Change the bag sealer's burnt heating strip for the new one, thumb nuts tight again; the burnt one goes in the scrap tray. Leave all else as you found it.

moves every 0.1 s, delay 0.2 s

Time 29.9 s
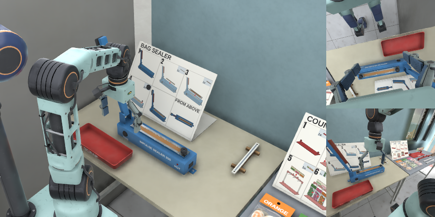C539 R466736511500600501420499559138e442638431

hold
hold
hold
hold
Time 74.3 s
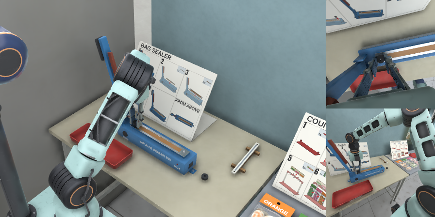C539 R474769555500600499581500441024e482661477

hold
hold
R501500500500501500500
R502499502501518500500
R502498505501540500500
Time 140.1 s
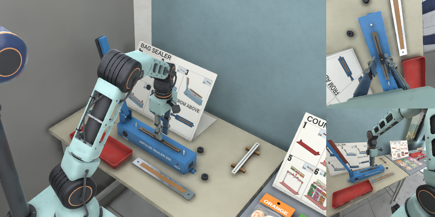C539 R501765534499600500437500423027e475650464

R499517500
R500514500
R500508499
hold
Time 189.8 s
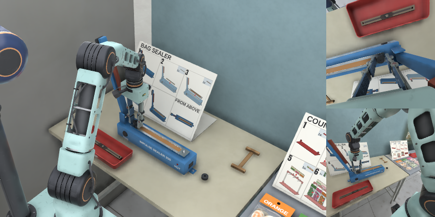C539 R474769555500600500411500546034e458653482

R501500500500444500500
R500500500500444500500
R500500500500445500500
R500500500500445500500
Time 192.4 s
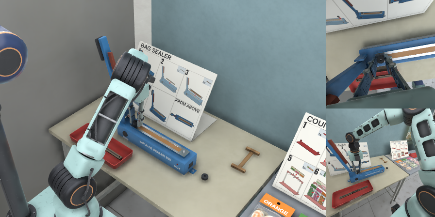C539 R474769556500600500583500444025e481659476

R500500499500555500500
R499500499500556500500
R499500500500557500500
R499501500500556500500
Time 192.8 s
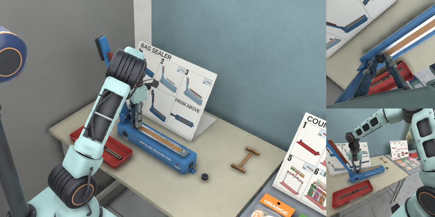C539 R474769555500600500522500402025e474656478

R499501500500556500500
R499501500500555500500
R499501500500556500500
R499501500500556500500
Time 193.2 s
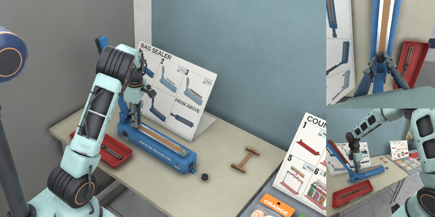C539 R474769555500600500450500413025e468654479

R499501501500556500500
R499501501500556500500
R499501501500555500500
R499501501500556500500
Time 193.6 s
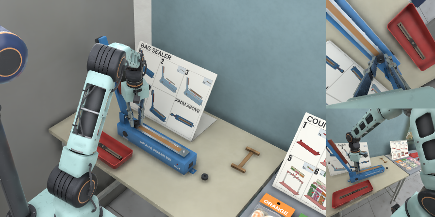C539 R474768555500600500401500490025e462653480

R500501501500556500500
R500501501500556500500
R500501501500556500500
R500501500500552500500
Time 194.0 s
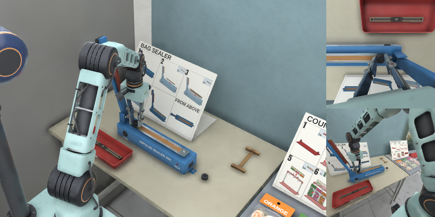C539 R474768555500600500419500559025e456653482

R500501500500532500500
hold
hold
R500501500500500500500
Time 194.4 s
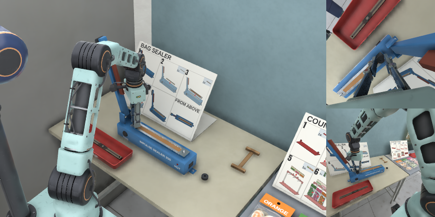C539 R474768555500600501467500594025e453653483

hold
R500501500500500500510
R500501500500500500508
hold
hold
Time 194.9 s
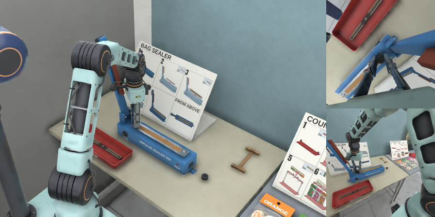C539 R474769555500600500467500595031e453653483

R500500500500496500500
R500500500500476500500
R501500500500455500500
R501500500500446500500
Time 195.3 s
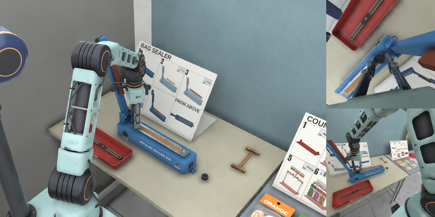C539 R474769555500600500454500589033e454653483

R500500500500444500500
R500500500500444500500
R500500500500444500500
R500500500500444500500
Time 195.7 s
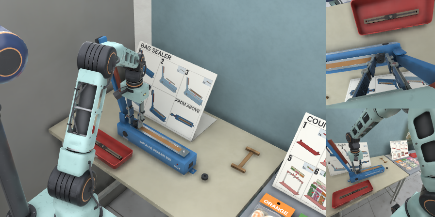C539 R474769555500600500407500537034e459653481

R500500500500444500500
R501500500500444500500
R501500500500445500500
R500500500500444500500
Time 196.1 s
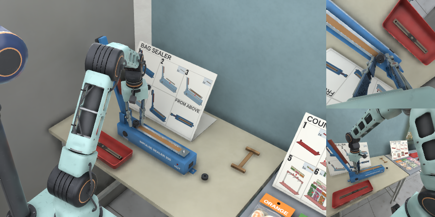C539 R474769555500600500411501455034e465654480

R500500500500445500500
R500500501500445500500
R500500501500444500500
R500500500500444500500
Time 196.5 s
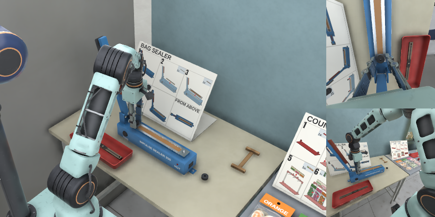C539 R474769555500600501484501401033e471655478

R501500499499445500500
R500500500499444500500
R500500501500448500500
R500500500500467500500
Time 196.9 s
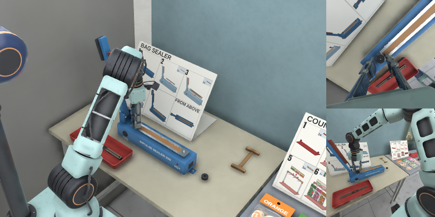C539 R474769555500600500555500416034e477658477

R500500500500489500484
R500500500
hold
hold
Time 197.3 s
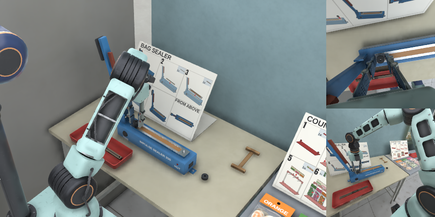C539 R474769556501600500583500444030e480659477

hold
hold
R500500500500500500490
hold
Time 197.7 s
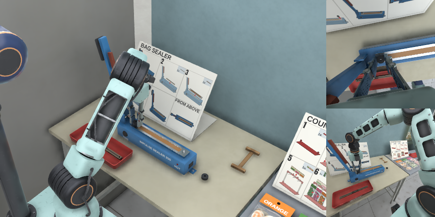C539 R474769556500600500583500444025e480659477

hold
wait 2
R500500499500523500500
R500500499500547500500
R500500499500555500500
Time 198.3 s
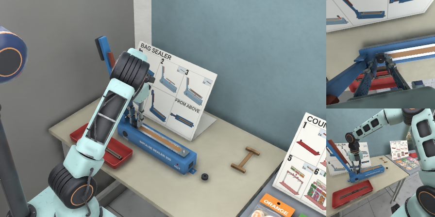C539 R474769556500600500580500441025e479658477

R500500500500555500500
R500500500500556500500
R500500500500556500500
R500500500500556500500
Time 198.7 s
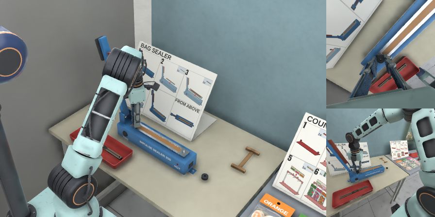C539 R474769555500600500511500401024e472656478

R500500500500557500500
R500500500500556500500
R500501500500556500500
R500501500499556500500
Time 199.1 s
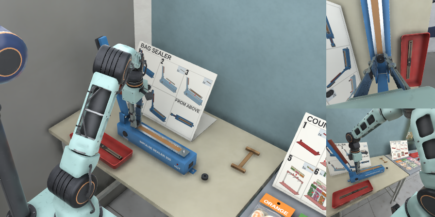C539 R474769555500600500434500425024e466654480

R500501500499555500500
R500501500499557500500
R500501500500557500500
R500501500500556500500
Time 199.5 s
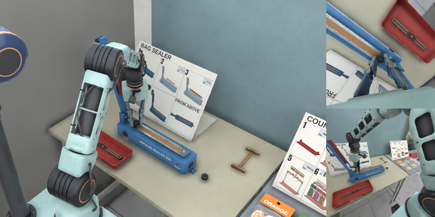C539 R474769555500600500401500510024e460653481

R500501500499555500500
R500501500499556500500
R500501500500552500500
R500501500500533499500
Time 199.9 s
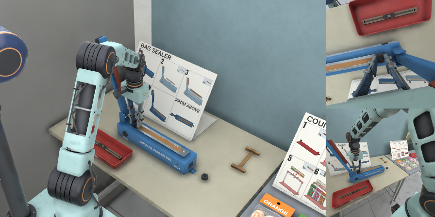C539 R474769555500600500441500581024e455653483

R500501500500512499500
hold
R500501499500500500500
hold
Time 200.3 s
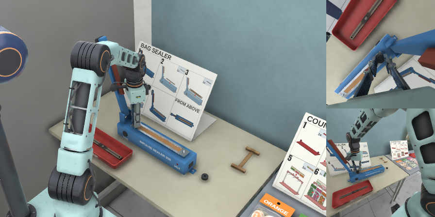C539 R474769555500600501467500594024e453653483

hold
R500501500500500500510
R500501500500500500509
hold
R500500500500499500500
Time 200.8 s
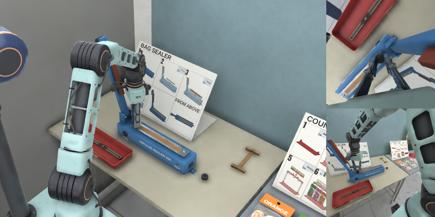C539 R474769555500600500468500595032e452653483

R500500500500496500500
R500500500500477500500
R500499500500456500500
R500499500500447500500
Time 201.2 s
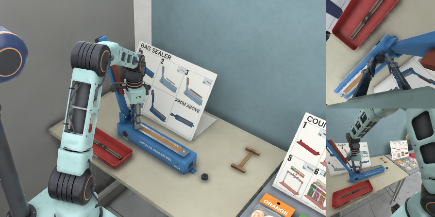C539 R474769555500600500454500589033e453653483

R500500500500446500500
R500500500500444500500
R500500500500445500500
R500500500500446500500
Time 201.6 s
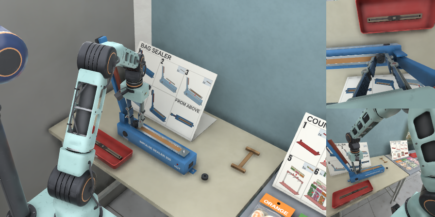C539 R474769555500600500404500527033e459653481

R500500500500445500500
R500500500500446500500
R500500500500445500500
R500500500499445500500
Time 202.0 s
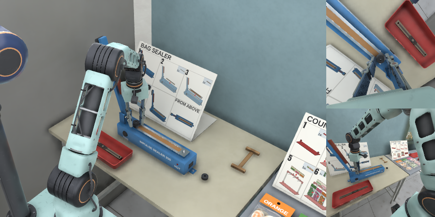C539 R474769555500600501414501449033e464654480

R500500500500446500500e518505496
R500500501500445500500
R501500500500445500500
R500499501500445500500
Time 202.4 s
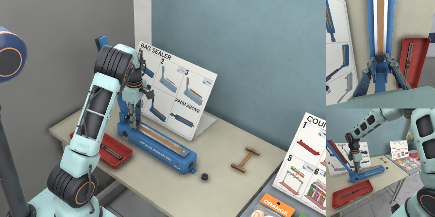C539 R474769555500600500480500402033e471655478

R500500500500446500500
R500500500500445500500
R500500500500449500500
R500500500500468500500
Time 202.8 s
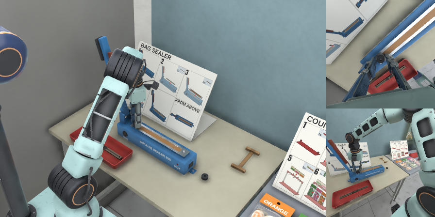C539 R474769555500600501566500425033e477658477

R500500500500489500485
R500500500
hold
hold
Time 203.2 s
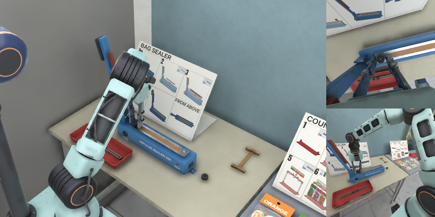C539 R474769555500600501579500438026e480659476

hold
hold
R500500500499500500490
hold
R500500500500500500500
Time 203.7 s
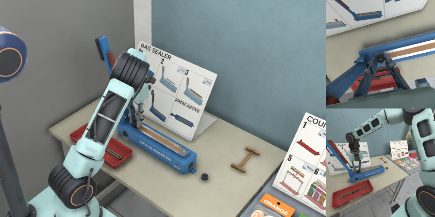C539 R474769555500600501579500438025e480659476

hold
hold
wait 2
R500500500500523500500
R500500500500546500500
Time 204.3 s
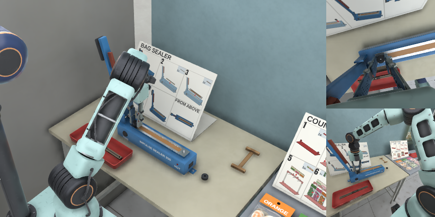C539 R474769555500600500579500438025e480659476

R500501500500554500500
R500501500500554500500
R500501500500555500500
R500501500500555500500
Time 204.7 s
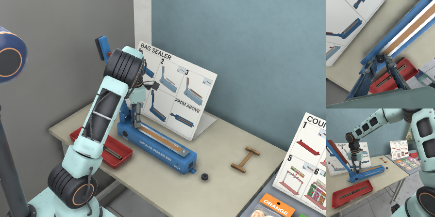C539 R474769555500600500506500400025e474656478

R500501500500555500500
R500501500500555500500
R500501500500555500500
R500501500500552500500
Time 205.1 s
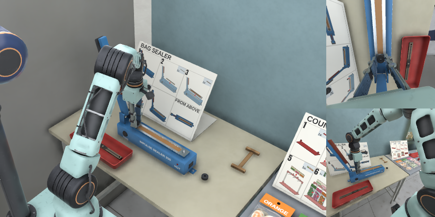C539 R474769555500600500438500422025e467654479

R500501500500540500500
R500501500499528500500
R500501500499521500500
R500501500500520500500
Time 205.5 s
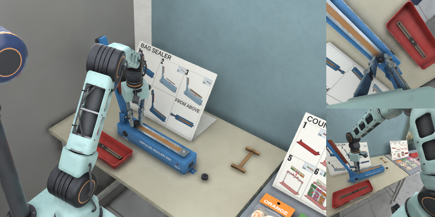C539 R474769555500600500403500475025e463654480

R500501500500520500500
R500501500500519500500
R500501500500519500500
R500501500500519500500
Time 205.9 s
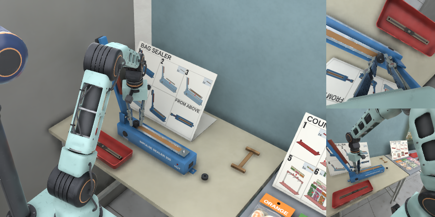C539 R474769555500600500400500504025e461653481

R500501500500515500500
R500501500500510500500
R500501500500507500500
R500501500500506500500
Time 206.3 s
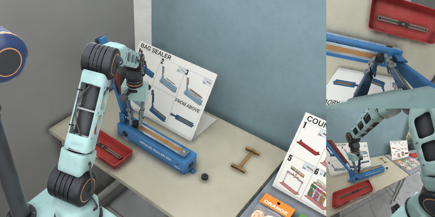C539 R474769555500600500403500522025e460653481

R500501500500507500500
R500500500500498500500
hold
hold
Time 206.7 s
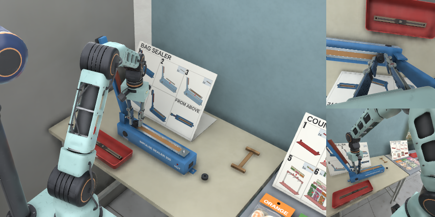C539 R474769555500600500403500526025e459653481

hold
hold
R500500500500499500512
hold
hold
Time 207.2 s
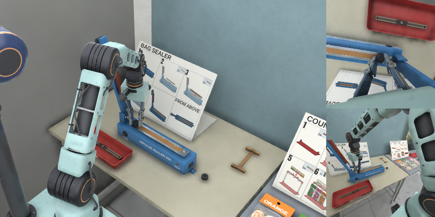C539 R474769555500600500403500525031e459653481

hold
R500495500
R500486500
R509481492500493500500
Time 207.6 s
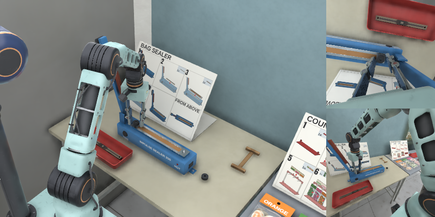C539 R474768555500600500403500524037e459653481

R524483479500479500500
R539489467500467500505
R546495461500461500500
R548499458500458500500
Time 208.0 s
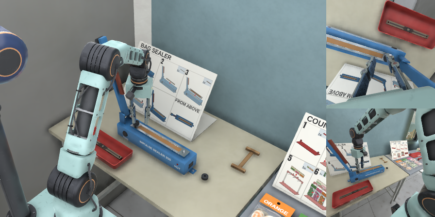C539 R484761548500600501400500496037e462649473

R548500458499457500500
R549500458499456500500
R549501458500456500500
R549501458500457500500
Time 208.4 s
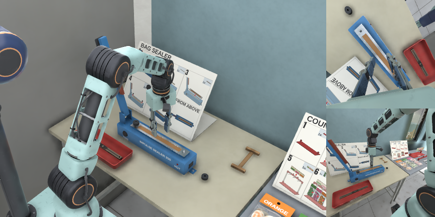C539 R508761528500600501427500431042e469647462

R548500458500457500500
R549501458500456500500
R548502458500456499500
R542513464500462499500
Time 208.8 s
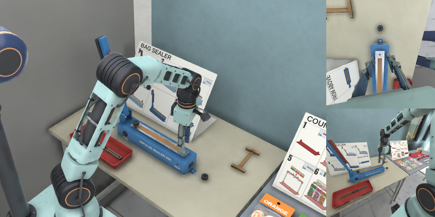C539 R527761512499600501476501403042e478648453

R529531474500474499500
R515537488499487499500
R506531495499495499500
R501518500
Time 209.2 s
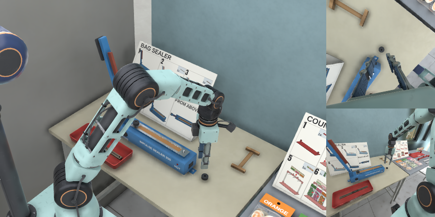C539 R541773501499600500517500401042e489653450

R499508500
R499502500500500500500
hold
hold
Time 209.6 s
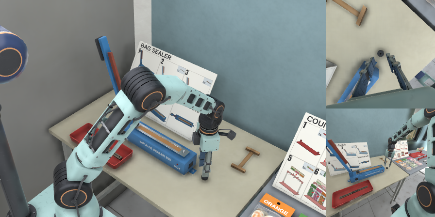C539 R541777501500600500518500402042e491655451

hold
R503507500500500500495
R505515500
R505518500500501500500
R502516500
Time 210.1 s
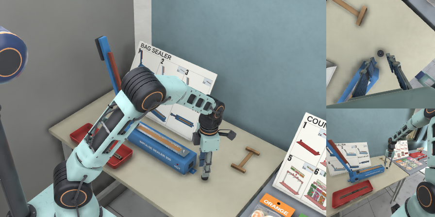C539 R542779501500600500518500402038e493657451

R501514500
R500513500
R500508500
hold
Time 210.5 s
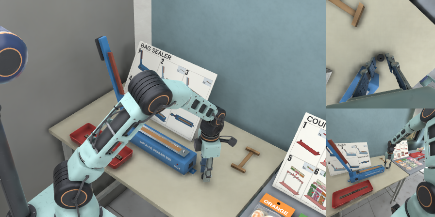C539 R543786501500600500517500401037e496659453

hold
R500500500500500500481
hold
hold
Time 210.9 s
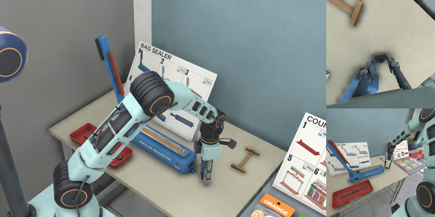C539 R543787501500600500517500401032e496660453

hold
hold
hold
hold
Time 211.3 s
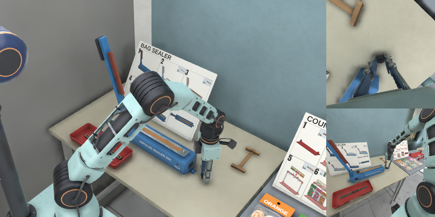C539 R543787501500600500517500401025e496660453

R500500500500500500490
hold
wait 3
R500491500
R500481500
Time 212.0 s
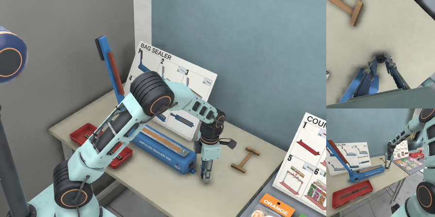C539 R543787501500600500517500401024e496660453

R500468500
R499460500
R498454501
R495455504500499500500
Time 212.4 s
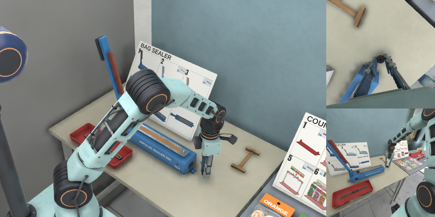C539 R543777501500600500517500401024e491655450

R482464514500496500500
R468476523500494500500
R459488530499492500500
R459496530499492501500
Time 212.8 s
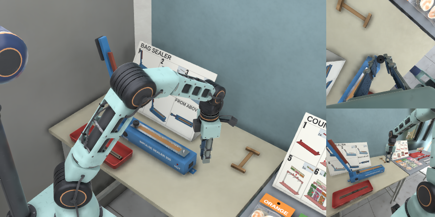C539 R538760505501600501520501402024e481648449

R468500524500494501500
R480501514500496501500
R491500506
R498500502
